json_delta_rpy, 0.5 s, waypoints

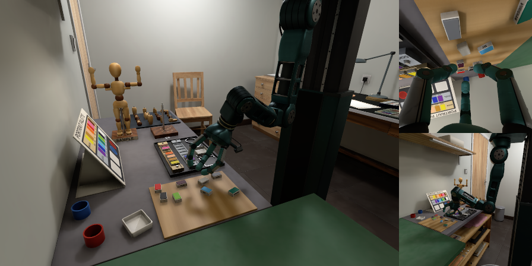R 480 -1 866, 67 2 -74, 52 69 50, 38, tips 0 -28 153, 23 14 152, -24 14 153. Base. Camera 795 501 1215, -50 -78 -37, -84 54 -1

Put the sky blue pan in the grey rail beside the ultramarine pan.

{"arm": {"position": {"x": 15.8, "y": 51.1, "z": -6.2}, "rotation": {"roll": -7.8, "pitch": 19.7, "yaw": 27.8}, "thumb": {"thumb_x": 0.0, "thumb_y": 0.2, "thumb_z": -0.3}, "index": {"index_x": -0.6, "index_y": 0.1, "index_z": -0.3}, "middle": {"middle_x": 0.4, "middle_y": -0.1, "middle_z": -0.1}}, "base": {"forward": 0.0, "left": 0.0, "turn_left": 0.1}}
